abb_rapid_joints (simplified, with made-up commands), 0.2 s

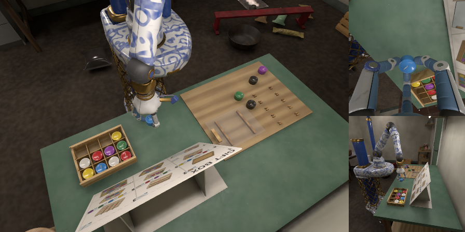R joints -3 31 -30 131 38 26 -1, 374 -137 869, 1 0 -100, 54 -84 0, 34, tips 0 -24 146, 23 13 146, -21 12 146. Torso joints 567. Base. Camera 754 -242 1511, -46 25 -85, 47 88 0
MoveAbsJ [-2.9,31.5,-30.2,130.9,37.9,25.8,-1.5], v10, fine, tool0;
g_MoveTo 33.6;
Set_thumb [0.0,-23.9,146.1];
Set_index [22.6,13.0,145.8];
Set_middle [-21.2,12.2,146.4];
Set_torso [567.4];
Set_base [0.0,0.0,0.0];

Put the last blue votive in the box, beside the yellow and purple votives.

MoveAbsJ [5.1,33.8,-31.1,127.0,37.0,28.1,-7.5], v300, fine, tool0;
g_MoveTo 18.6;
Set_thumb [0.0,-17.5,143.9];
Set_index [14.6,8.9,142.8];
Set_middle [-13.0,7.3,143.2];
Set_base [0.0,-0.1,0.0];
